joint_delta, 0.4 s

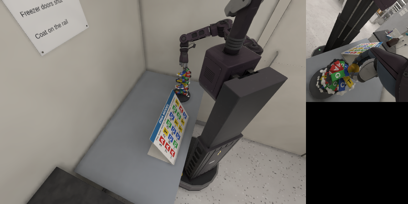R joints 93 24 -114 83 134 -76 -109, 426 -44 1077, 0 0 -100, -90 43 0, 20, tips 13 22 105, 21 55 106, 6 54 105, -8 36 47, -18 35 43. Torso joints 836. Base. Camera -348 507 1752, 62 -22 -76, -38 -92 -5

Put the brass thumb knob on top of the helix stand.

R488496493493495510491485t502518495i498487496m500494498r500500500l500500500 T503 B500500500
